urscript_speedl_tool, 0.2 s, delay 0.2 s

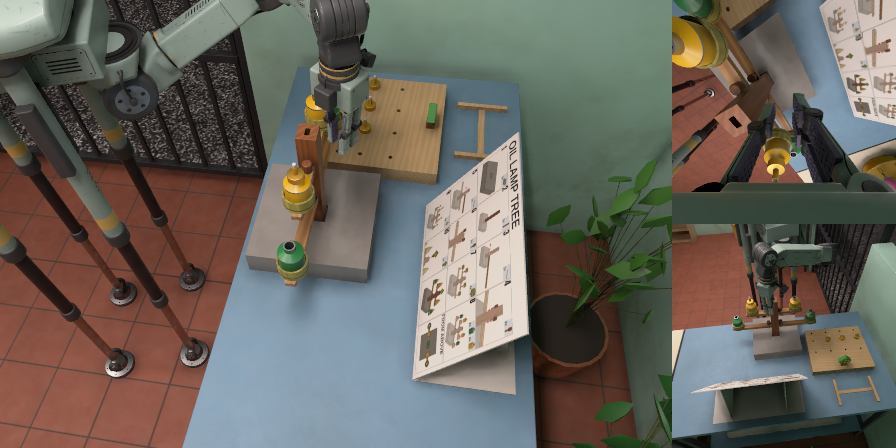R -17 711 695, -2 100 -1, 78 1 -63, 22. Base. Camera 1033, -3 82 58, 100 4 0

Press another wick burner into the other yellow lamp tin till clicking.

speedl(in_tool([0.197, -0.089, 0.110, 0.00, 0.00, 0.00]), a=5)
rq_move(209)
set_base([0.000, 0.000, 0.00])
